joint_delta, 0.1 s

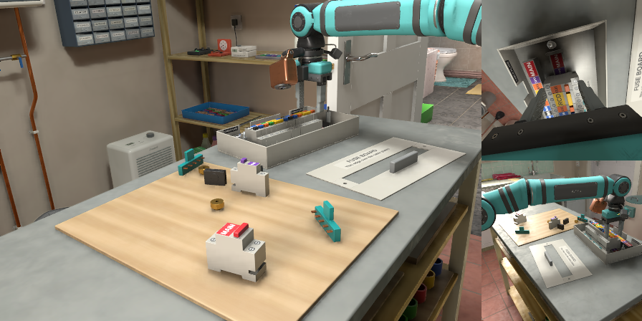R joints 10 26 67 0 87 -92, 901 -141 88, 0 1 -100, -99 13 0, 61. Base. Camera 235 829 377, 65 -67 -35, -73 -68 -6

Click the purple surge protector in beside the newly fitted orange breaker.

R475481503500516505500 B500500500
